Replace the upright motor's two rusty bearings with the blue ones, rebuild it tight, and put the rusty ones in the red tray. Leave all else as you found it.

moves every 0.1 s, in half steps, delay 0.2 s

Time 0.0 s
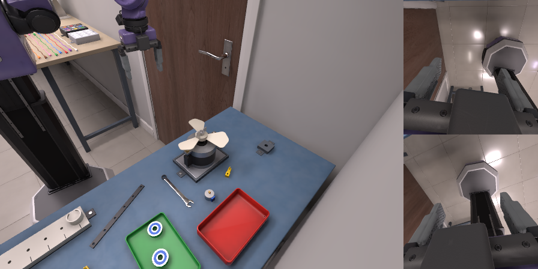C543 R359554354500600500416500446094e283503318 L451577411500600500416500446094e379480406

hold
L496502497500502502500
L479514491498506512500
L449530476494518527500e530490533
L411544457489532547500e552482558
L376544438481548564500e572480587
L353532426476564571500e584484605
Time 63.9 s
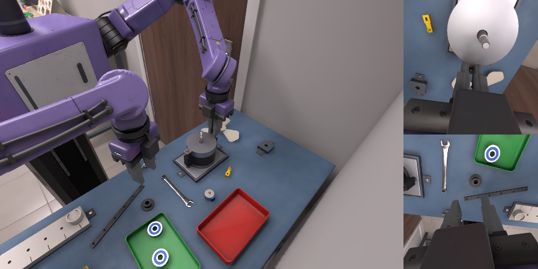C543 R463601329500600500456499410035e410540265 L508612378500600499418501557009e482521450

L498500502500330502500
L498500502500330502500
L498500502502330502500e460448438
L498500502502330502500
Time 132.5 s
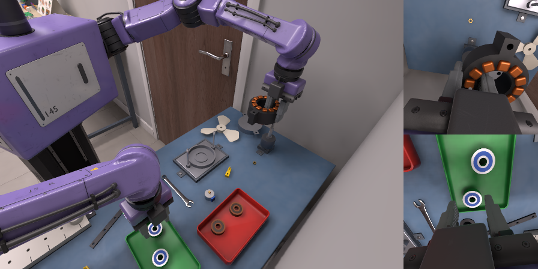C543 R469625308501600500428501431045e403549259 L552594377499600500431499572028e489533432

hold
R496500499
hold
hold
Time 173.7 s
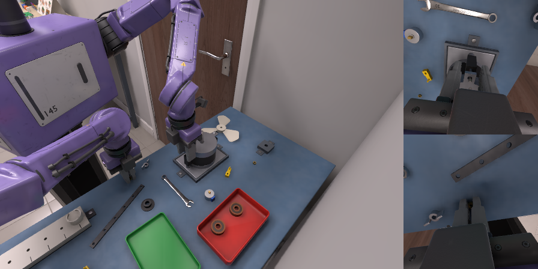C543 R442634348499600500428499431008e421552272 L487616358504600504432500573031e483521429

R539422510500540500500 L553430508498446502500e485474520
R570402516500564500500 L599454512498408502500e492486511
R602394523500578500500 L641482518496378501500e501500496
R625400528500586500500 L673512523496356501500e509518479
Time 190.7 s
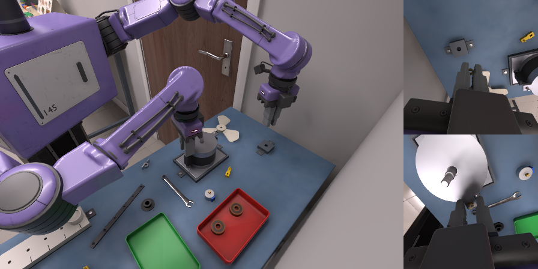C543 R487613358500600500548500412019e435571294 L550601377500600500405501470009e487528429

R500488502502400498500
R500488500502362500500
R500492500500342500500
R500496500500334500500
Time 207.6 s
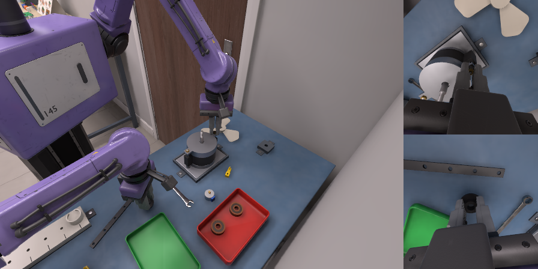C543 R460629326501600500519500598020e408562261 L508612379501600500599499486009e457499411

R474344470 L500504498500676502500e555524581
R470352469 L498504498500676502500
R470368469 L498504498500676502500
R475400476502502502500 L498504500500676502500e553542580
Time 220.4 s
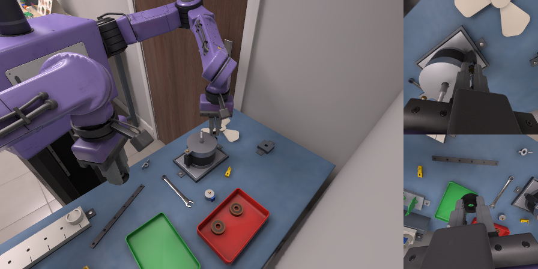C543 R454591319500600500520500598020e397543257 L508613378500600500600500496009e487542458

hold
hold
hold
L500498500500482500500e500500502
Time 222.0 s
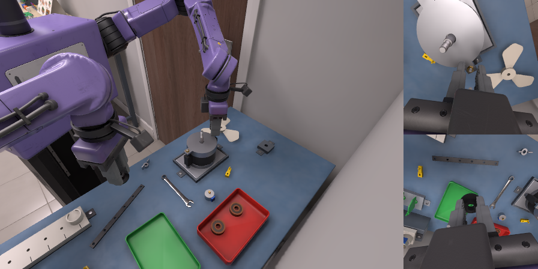C543 R454591319500600500520500598020e397543257 L508611378500600500483500599020e485531455

L500500502502330500500e482448469
L500498500502330500500
L500498500500330500500
L500498500500330500500e472446458
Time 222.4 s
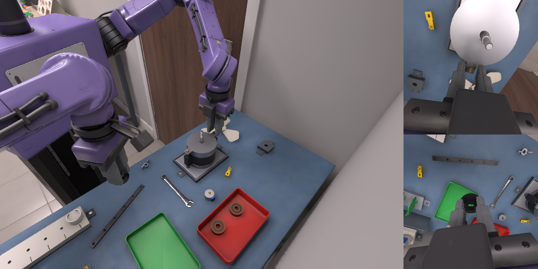C543 R454591319500600500520500598020e397543257 L508611378500600500414500551020e482523451

L500500500500330500500
L500500502500330500500
L502500502500330500500e464446444
L502498502500330500500
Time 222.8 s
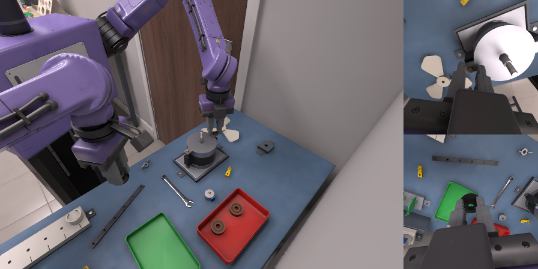C543 R454591319500600500520500598020e397543257 L508611378500600500405500468020e479515445

L500498500500330500500e460454438
L500498500500330500500
L500498500500330500500
L502502500500344500500
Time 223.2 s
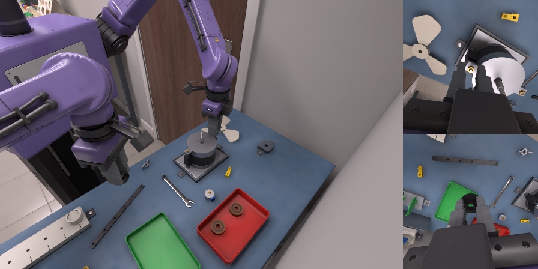C543 R454591319500600500520500598020e397543257 L508611378500600500462500407020e473507436

L502506500500382500500e471480447
L502510500500424500500
hold
hold
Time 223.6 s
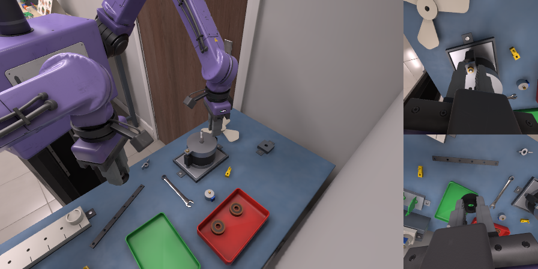C543 R454591319500600501520500598020e397543257 L508612378500600500536500407020e467502426

L500502500500494500500
hold
hold
hold
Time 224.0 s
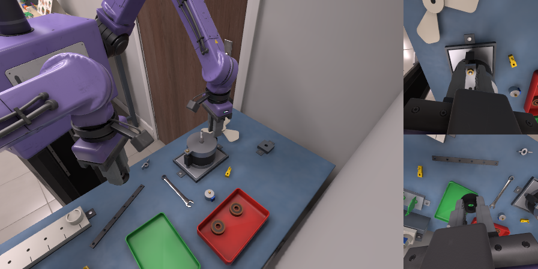C543 R454591319500600500520500598020e397543257 L508613378500600500547500411020e466501424

L500500500500500500480
hold
hold
hold
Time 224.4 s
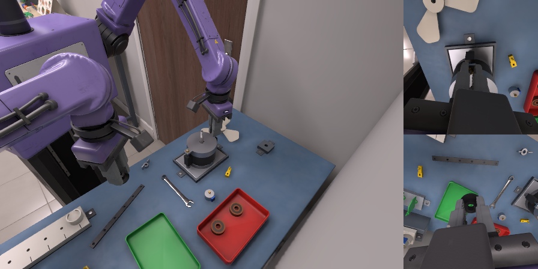C543 R454591319500600501520500598020e397543257 L508613378500600500547500412009e466501424

L500500500500518500500
L500500500500564500500
L498500502500610500500e531522551
L498500502500646500500
L498500502500662500500
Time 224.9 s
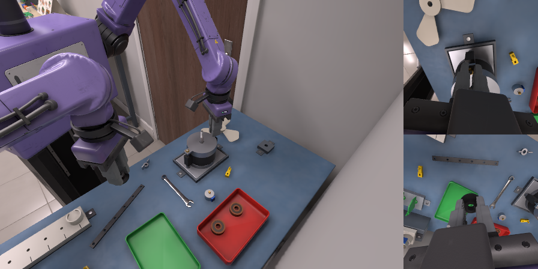C543 R454591319500600501520500598020e397543257 L508613378500600500534500406009e467502425

L498500502500668500500e548546576
L498500502500670502500
L500500502500672502500
L500500502500672502500
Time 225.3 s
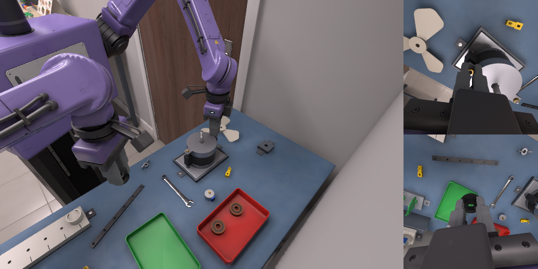C543 R454591319500600501520499598020e397543257 L508613378500600500456501410009e472506434

L500500502500672502500e538562560
L500500502500672500500
L500500502500672500500
L500500502498672500500e526560544
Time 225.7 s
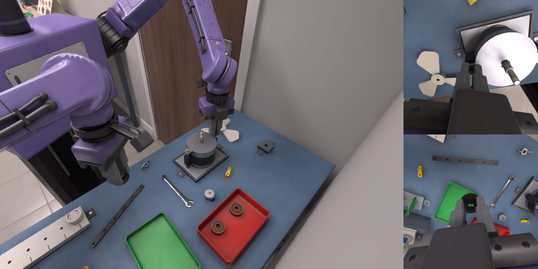C543 R454591319500600501520499598020e397543257 L508613378500600500403500476009e478514443

L500500502500672500500
L502500502500672500500e521560537
L502500502500672500500
L502500502500672500500
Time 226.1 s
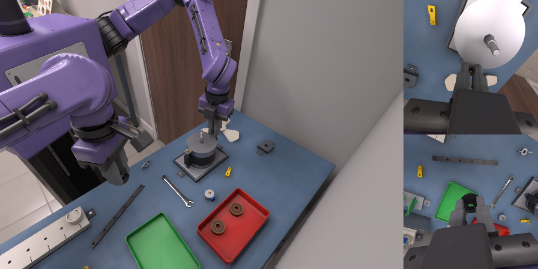C543 R454591319500600501520499598020e397543257 L508613378500600500419500559009e482522450

L502500502500672500500e514552526
L502500502500672502500
L502500502500672502500
L502500500500672502500
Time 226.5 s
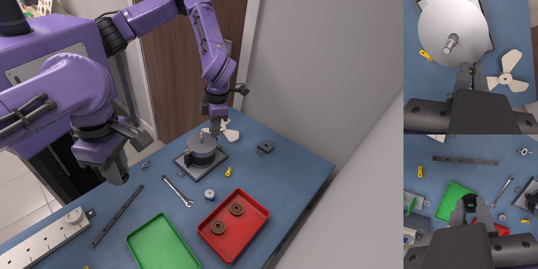C543 R454591319500600501520499598020e397543257 L508613378500600500493500600009e485530454

L502500500500672500500e508542517
L502500500498672500500
L502500500498672500500
L502500500498654500500e506542511
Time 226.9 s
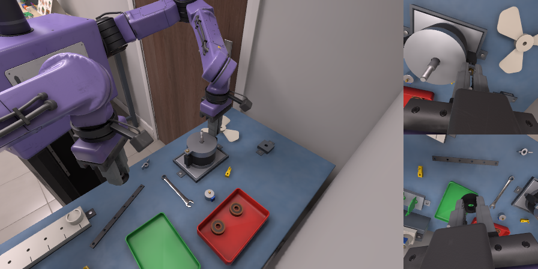C543 R454591319500600501520500598020e397543257 L508613378500600501572500570009e487536456

L502500500500610500500
hold
hold
hold
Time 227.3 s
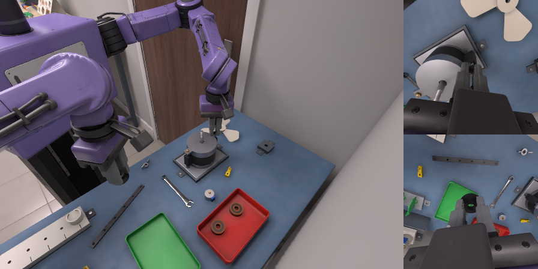C543 R454591319500600501520500598020e397543257 L508613379500600500600500503009e488542458

hold
hold
L500500500500500500511
hold
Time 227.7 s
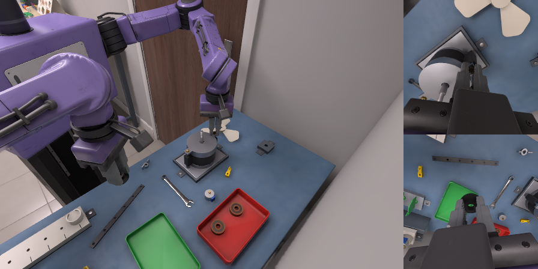C543 R454591319500600501520500598020e397543257 L508613379500600500600500496009e488544459

hold
hold
L498498500500482500500
L498492500500442500500
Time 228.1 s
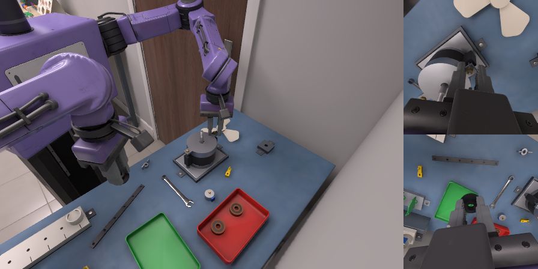C543 R454591319500600500520500598020e397543257 L508613379500600500600500496020e488543459

L500488500500398500500
L500490500500364500500
L500494500500348500500e493464491
L500496500500342500500
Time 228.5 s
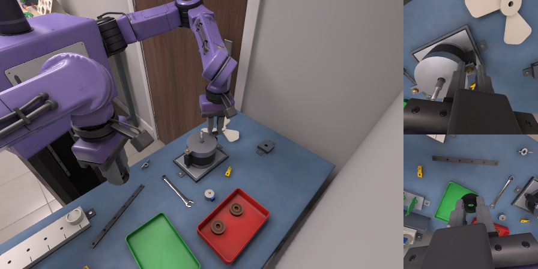C543 R454591319500600500520500598020e397543257 L508612379500600500597500524020e487542458

L500498500500342500500
L500498500500340500500e492462487
L500500500500340500500
L500500500500340500500
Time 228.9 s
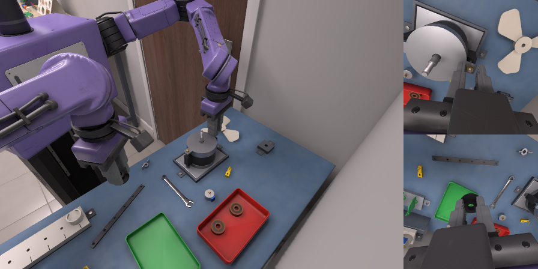C543 R454591319500600501520500598020e397543257 L508611379500600500551500586020e486536457

L500502500500354500500
L500506500500388500500e492472485
L500508500500428500500
L500508500500462500500
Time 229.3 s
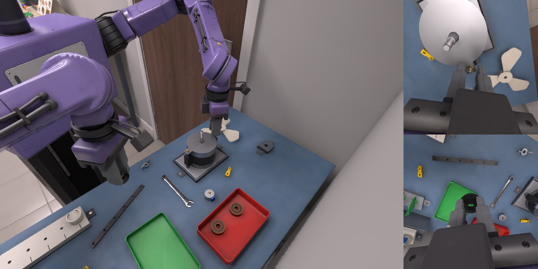C543 R454591319500600500520500598020e397543257 L508612378500600500476500597020e485530455

hold
hold
hold
hold
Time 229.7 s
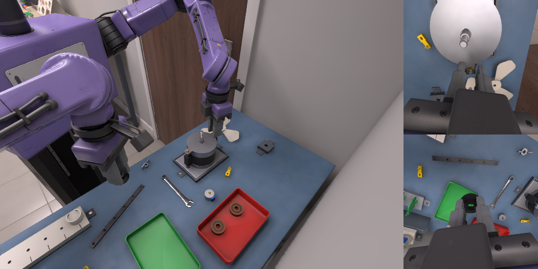C543 R454591319500600501520500598020e397543257 L508613378500600500454500589020e484528453

L500500500500500500480
hold
hold
hold
L500500500500502500500
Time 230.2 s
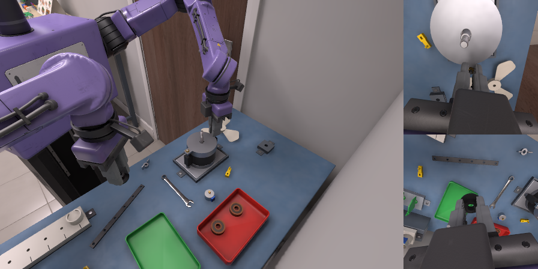C543 R454591319500600501520500598020e397543257 L508613378500600500453500589009e484528453

L500500500500518500500
L500500500500540500500
L500500500500576500500
L500500500500608500500e510534514
L500500500500632500500
